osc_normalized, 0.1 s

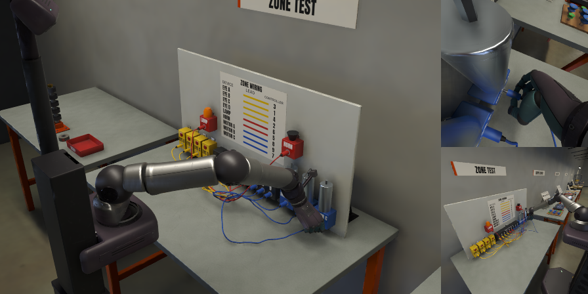R 686 -251 46, 35 25 -90, 1 -96 -27, 3, tips 17 34 106, 18 58 107, 7 45 62, -10 44 56, -22 42 51. Base. Camera -447 -1127 1077, 56 70 -45, 77 -64 -2

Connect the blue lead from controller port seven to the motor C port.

[0.022, 0.006, -0.001, 0.000, 0.000, 0.000, 1.00, 0.004, 0.014, -0.008, 0.000, -0.013, -0.013, 0.000, 0.000, 0.000, 0.000, 0.000, 0.000, 0.000, 0.000, 0.000, 0.000, 0.000, 0.000]
